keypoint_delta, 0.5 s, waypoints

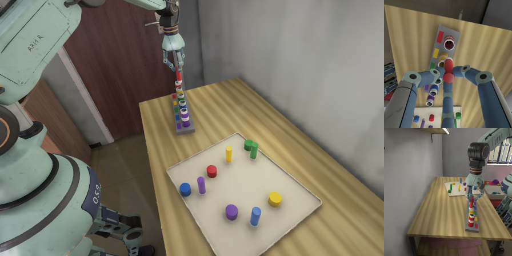R -109 364 843, 0 100 0, 100 0 -5, 16, tips 0 -15 146, 15 9 146, -14 8 146. Base. Camera 551, -7 66 75, 99 11 0

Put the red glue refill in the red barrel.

R484505533515499501485499503t500512494i484491491m516491491 B500500500
